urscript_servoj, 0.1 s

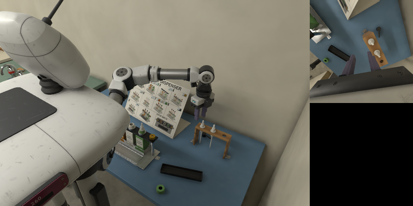R joints -29 111 85 92 69 94 44, 732 -177 229, -1 1 -100, 95 -31 -1, 36. Torso joints 627. Base. Camera -49 -482 852, 67 49 -56, 59 -81 -1
servoj([-0.5031, 1.9323, 1.4909, 1.6071, 1.2029, 1.6429, 0.7593])
rq_move(171)
set_torso([0.627])
set_base([0.000, 0.000, 0.0000])

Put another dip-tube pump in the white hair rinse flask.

servoj([-0.3546, 1.9025, 1.5545, 1.4437, 1.2469, 1.6355, 0.7885])
set_base([0.000, 0.000, 0.0003])
